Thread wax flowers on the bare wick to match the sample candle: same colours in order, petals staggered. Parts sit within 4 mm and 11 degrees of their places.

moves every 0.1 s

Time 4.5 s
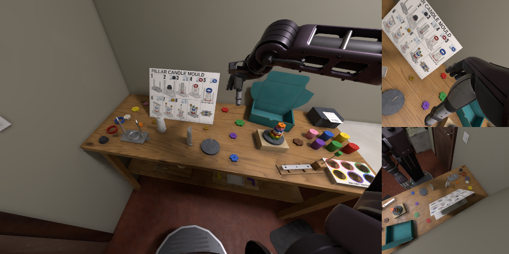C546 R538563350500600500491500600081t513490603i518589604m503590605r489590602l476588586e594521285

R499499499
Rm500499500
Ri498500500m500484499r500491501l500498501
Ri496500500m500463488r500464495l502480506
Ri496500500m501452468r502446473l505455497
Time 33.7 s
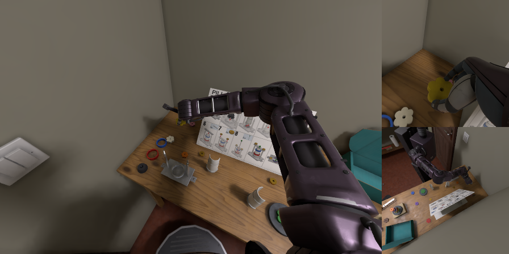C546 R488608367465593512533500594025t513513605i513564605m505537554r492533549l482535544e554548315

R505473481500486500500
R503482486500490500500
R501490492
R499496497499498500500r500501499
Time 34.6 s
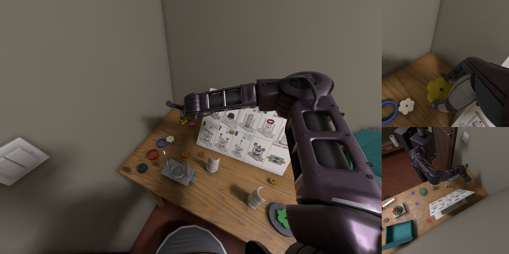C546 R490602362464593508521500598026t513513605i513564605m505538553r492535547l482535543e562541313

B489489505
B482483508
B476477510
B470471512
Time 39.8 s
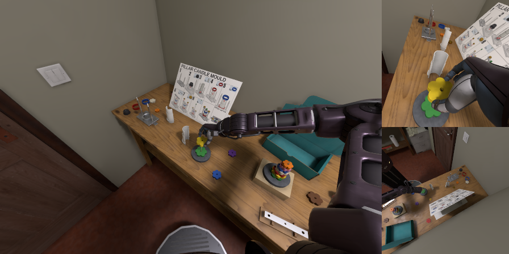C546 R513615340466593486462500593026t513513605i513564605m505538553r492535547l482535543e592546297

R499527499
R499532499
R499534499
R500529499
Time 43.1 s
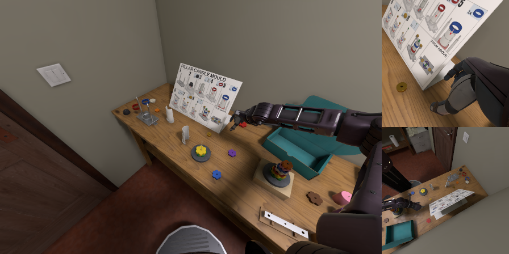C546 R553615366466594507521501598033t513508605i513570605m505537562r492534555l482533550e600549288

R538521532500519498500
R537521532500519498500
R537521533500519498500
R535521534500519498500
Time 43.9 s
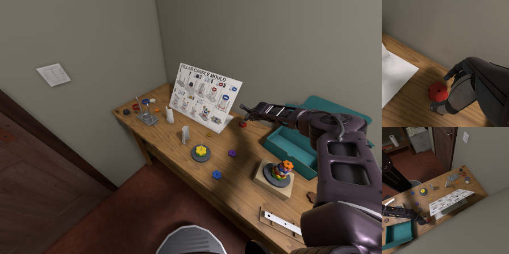C546 R580630389475595519562500579033t513508605i513570605m505537562r492534555l482533550e586560301

hold
hold
hold
R501503502500501500500
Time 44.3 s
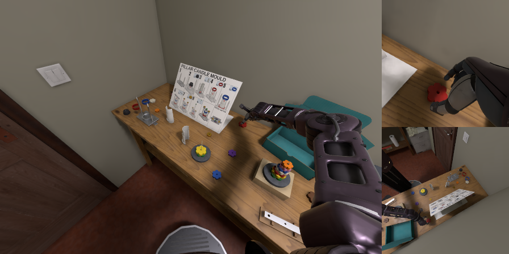C546 R580630390476595519562500578033t513508605i513570605m505537562r492534555l482533550e586560302

R503509504500502500500
R503516505500502500500
R502519504500502500500
R501518501
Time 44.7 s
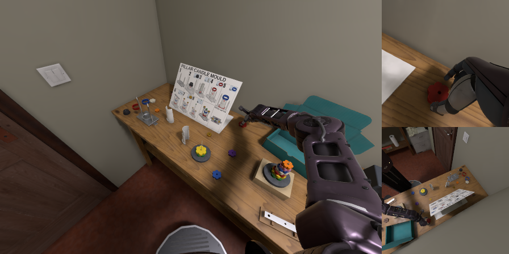C546 R581636392476595519564500576033t513508605i513570605m505537562r492534555l482533550e581565304

R500513500
R500507499
hold
hold
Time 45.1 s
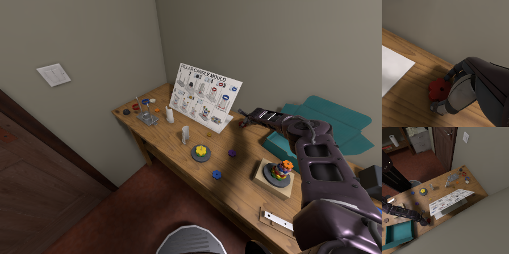C546 R582640392476595520565500576033t513508605i513570605m505537562r492534555l482533550e579568305

hold
Rt500505500i500495500
hold
Ri500495500
Rt500504500i500495500
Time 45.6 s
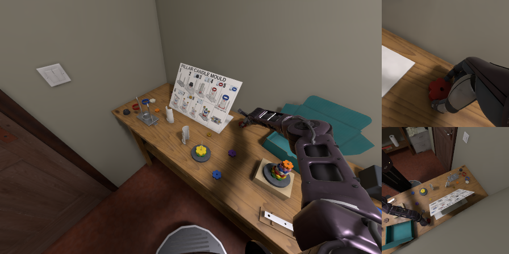C546 R582640392476595520565500576026t513512605i513565605m505537562r492534555l482533550e579568305

Rt500504500i500495500
Rt500502500i500498500
Rt500507499i500494499m500500499r500500499l500500499
Rt500512498i501489498m500500497r500500497l500500498
R498493498t501514498i502487498
R496482496501499500500t501515497i502485497m500500497l500500498
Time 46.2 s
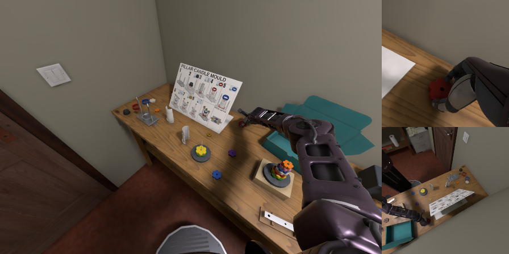C546 R581639392476595520565500576023t513514604i513563605m505537560r492534553l482533548e580568304

R489472489501496500500m500500497r500500498l501500498
R478467477500493500500r500500498
R468467468499490500500m500500497r500500498l500500498e528468481
R462471463500489500500
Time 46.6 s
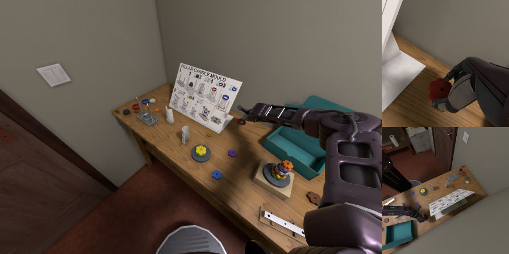C546 R572626383475595518557500582023t513515604i513563605m505537556r492534551l482533546e590557299

R459476462500489500500m500500498r500500498l500500498
R457479462499489500500m500500498r499500498
R455483463499489500500
R452486464499489500500m500501498r500501498l500501499
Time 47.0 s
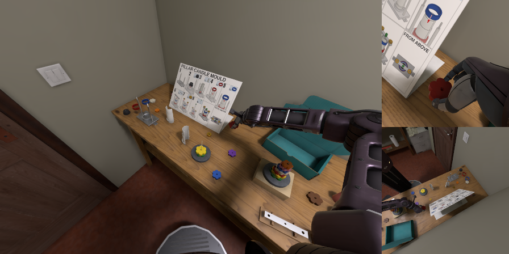C546 R555618368473595514544499590023t513515604i513563605m505537554r491534549l482533544e596551293

R452488465500489500500
R451489465500489500500e498494502
R450490466499489501500e494493506
R450490467499489501500e489493510
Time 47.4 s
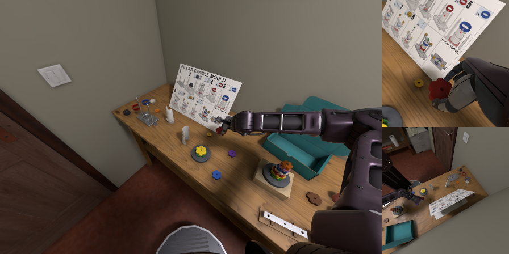C546 R535614354471595510530500595023t513515604i513563605m505538553r492535548l482534544e596549293

R450490467499489500500r499501499l500501499
R452489468500490500500
R456490471500491500500
R466493478500493500500
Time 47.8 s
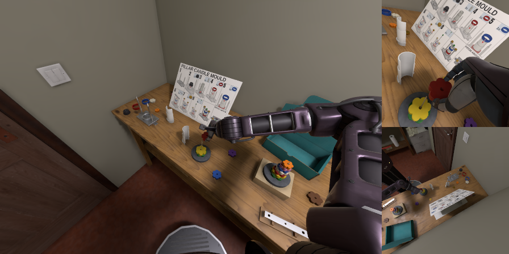C546 R517610342470595506517499599023t513515604i513563605m505538553r491536547l482535543e590547299

R479495486500495500500
R490498493
hold
hold
hold
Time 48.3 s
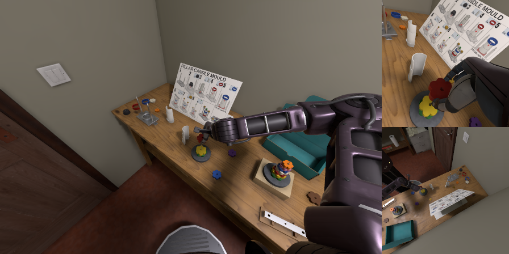C546 R514609339470595505514499599023t513515604i513563605m505538553r491536547l482535543e587546301

R500503500
R500506500
R500508500
R499508499
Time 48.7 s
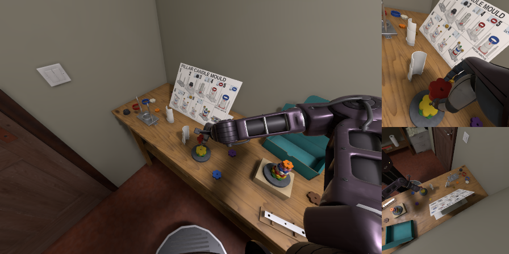C546 R514611340470595505514500599023t513515604i513563605m505538553r491536547l482535543e587548301

R499510499
R499513499
R499520500
R499525500e495514504
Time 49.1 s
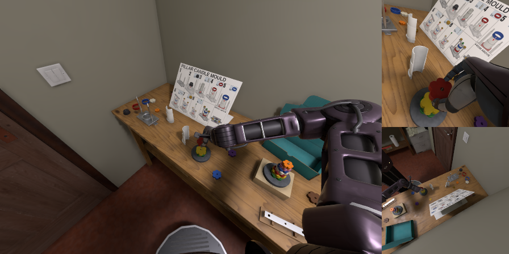C546 R514617340470595505514500599023t513515604i513563605m505538553r491536547l482535543e586551302

R499528499500500500500
R499528499
R500523499
R500516499
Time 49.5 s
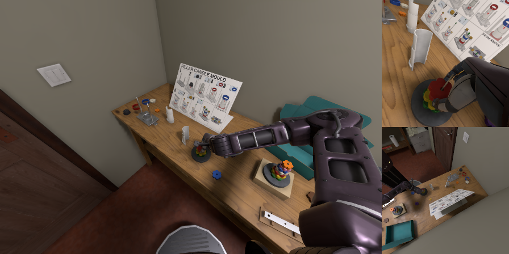C546 R514628340469595504514500599023t513515604i513563605m505538553r491536547l482535543e584558303

R499508499
hold
R499499499
hold
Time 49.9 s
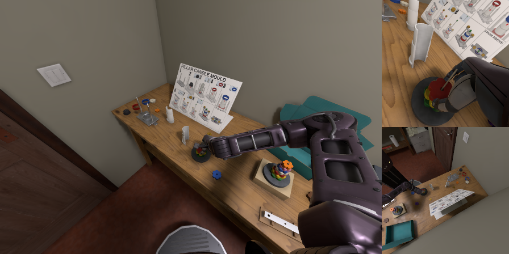C546 R514630340469595505514500599023t513515604i513563605m505538553r491536547l482535543e584560303

hold
Rt501507499i501493499
Rt499500500i500499500
Rt500498500i500502500
Rt500496500i500504500
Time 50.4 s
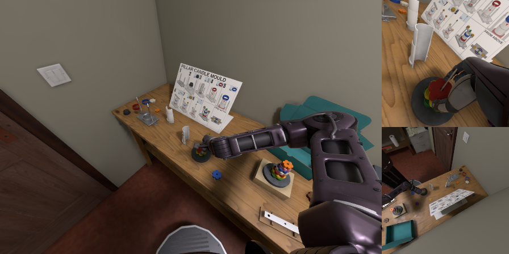C546 R514630340469595505514500599026t512513604i513564605m505538553r491536547l482535543e584560303

Ri500504500
Rt500497500
Rm500499503r500500502l500499503
Ri500501500m500500505r500499503
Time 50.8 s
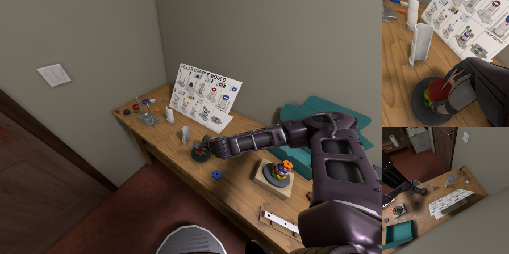C546 R514630340469595505514500599031t512510604i513568605m505537554r491536548l482535544e584560303

R499495499m500500505r500499506l500498505
R499486499m500500505r500499505
R499474500m500499504r500500503l500500502
R499461500m500499504r500500502l501500501
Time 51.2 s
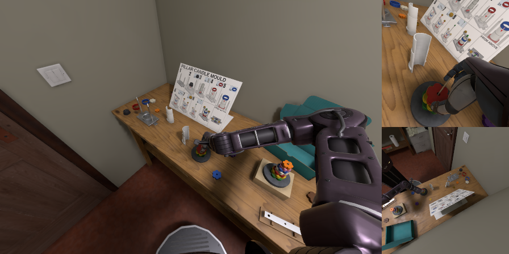C546 R514623340469595505514500599031t512509604i513569605m505537560r491534553l481533548e585556303

R498454502499499499500r500500502l501500501e505466496
R496451506499496497500l501499502e500462497
R491458515499493495500l500500501e492465501
R485469528499490493500r500499501l500500501
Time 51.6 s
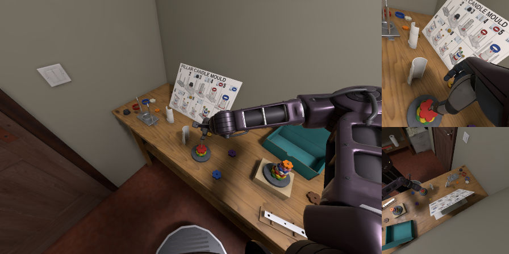C546 R512605344474596502507500600031t512509604i513569605m505536562r491534555l482533550e585543302

R483481533500490493500
R485489527500492494500
R491494516500495496500
R496497506
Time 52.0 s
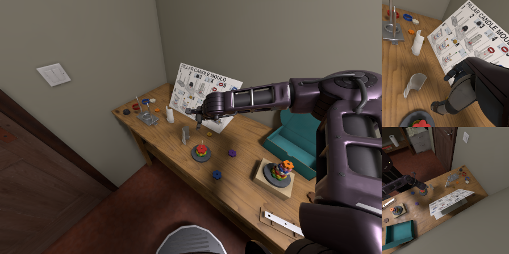C546 R507601354481598499497501600031t512509604i513569605m505536562r491533556l482533550e577537306

hold
R499500499501500500500
hold
hold
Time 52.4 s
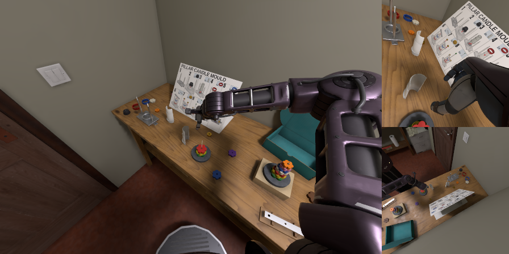C546 R507601354481598499497500600031t512509604i513569605m505536562r491533556l482533550e576537306

hold
hold
hold
R500500499
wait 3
B502501500
B508505500
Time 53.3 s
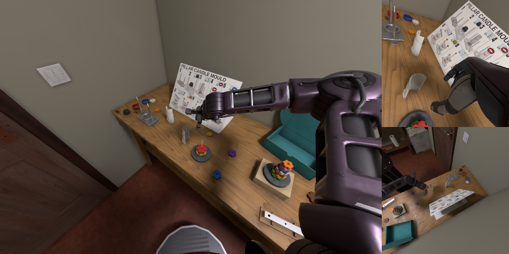C546 R507601354481598499497500600031t512509604i513569605m505536562r491533556l482533550e576537306

B516511500
R497501501 B524517501
B532522501
B539526501
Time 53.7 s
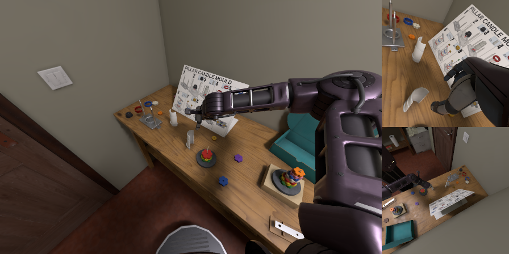C546 R507601354481598500497500600031t512509604i513569605m505536562r491533556l482533550e576537307

B544530501
B549533501
B553536501
B554537501
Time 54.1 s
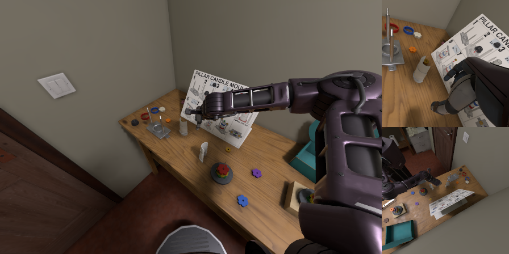C546 R507601354481598499497500600031t512509604i513569605m505536562r491533556l482533550e576537306

B555538501
B555537501
B554536501
B551534502
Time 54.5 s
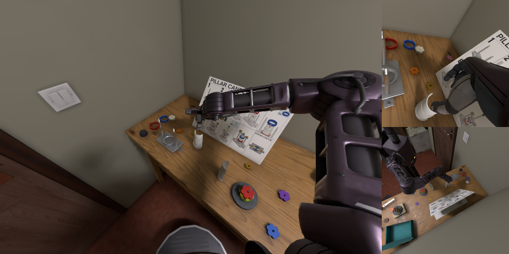C546 R508601354481598499497500600031t512509604i513569605m505536562r491533556l482533550e577537306

B546532502
B540528501
B535524500
B528518500
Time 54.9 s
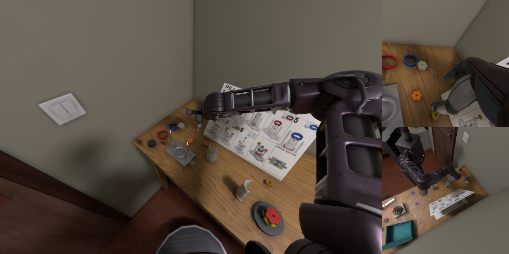C546 R508601353481598499497500600031t512509604i513569605m505536562r491533556l482533550e578537305

B520514501
B512508501
hold
hold
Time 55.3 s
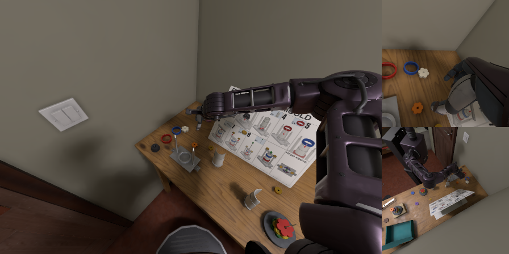C546 R508601353481598499497500600031t512509604i513569605m505536562r491533556l482533550e578537305

hold
hold
hold
hold
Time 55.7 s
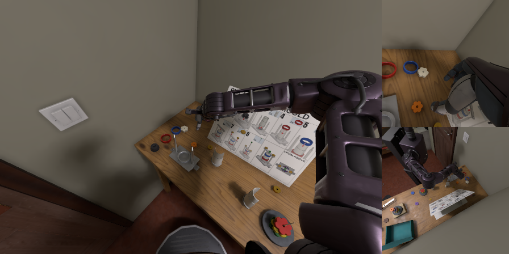C546 R507601354481598499497500600031t512509604i513569605m505536562r491533556l482533550e577537306

hold
hold
R497505507500498500500
R495512516500495500500
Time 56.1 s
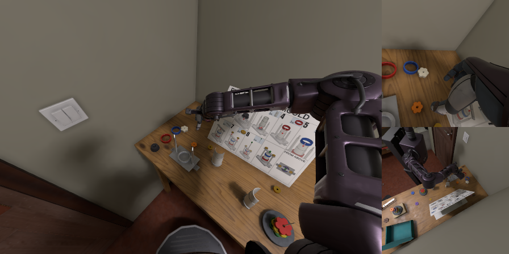C546 R507602355481598499496500600031t512509604i513569605m505536562r491533556l482533550e576538307

R492521528500492500500
R489528536501490500500
R484532538501488500500
R481535534501488500500
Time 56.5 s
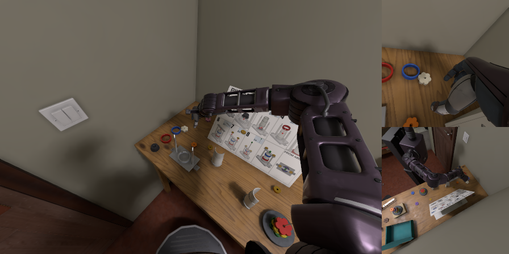C546 R503613368481598496483501599031t512509604i513569605m505536562r491533556l482533550e568545311

R476537528501488500500
R474537521501489500500
R476530514501491500500
R482521508501494500500
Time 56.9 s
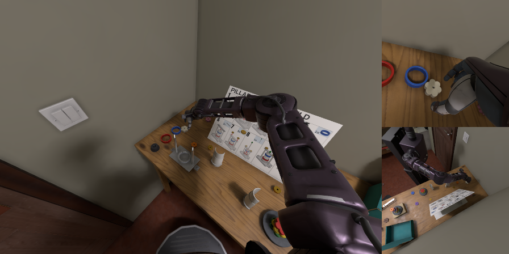C546 R494627377482598493468501595031t512509604i513569605m505536562r491533556l482533550e555557315

R490511503
hold
R499500499500499500500
hold
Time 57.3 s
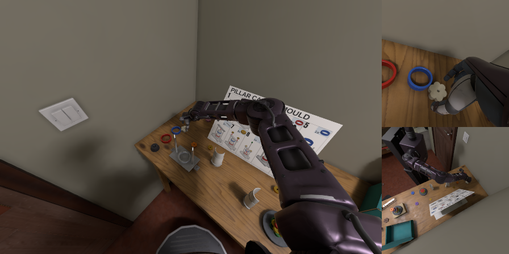C546 R492630378482598493465500594031t512509604i513569605m505536562r491533556l482533550e552559316

R499499499500500500500
hold
hold
hold
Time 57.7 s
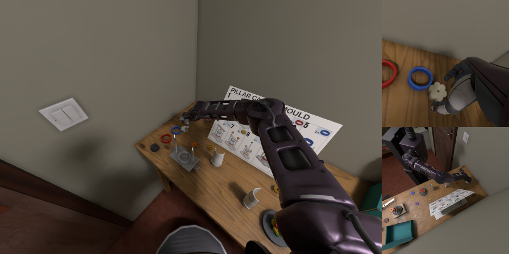C546 R492630378482598493465500594031t512509604i513569605m505536562r491533556l482533550e552559316

R499504504
R499509508500501500500
R498516509500502500500
R498520508500502500500
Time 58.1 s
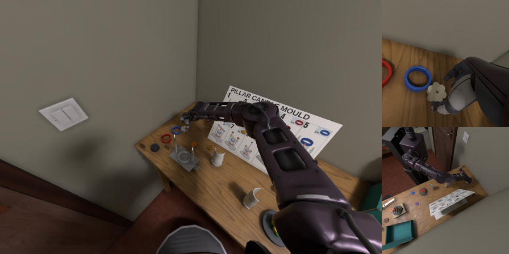C546 R492633381482598493466500594031t512509604i513569605m505536562r491533556l482533550e549563316

R498519504
R499515501501501500500
R499508499
hold
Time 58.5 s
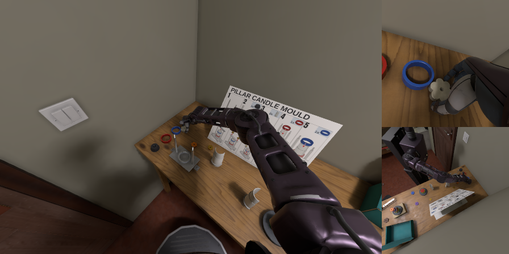C546 R491640382482598494468500595031t512509604i513569605m505536562r491533556l482533550e545569315

hold
Rt500505500i500495500
hold
Rt500505500i500495500
Rt500504500i500495500
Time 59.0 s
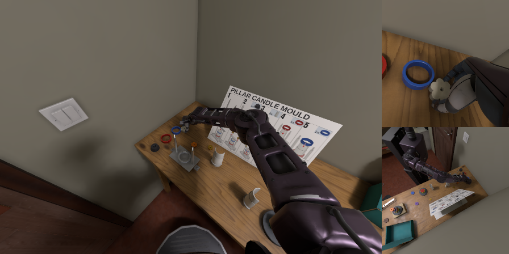C546 R491640382482598494468500595025t512513604i513565605m505536562r491533556l482533550e545569315

Rt500502500i500497500
Rt501507499i501492499m500500499r500501498l500500499
Rt501513498i501488498m500500497r500500497l501500498
Rt501514498i501487498
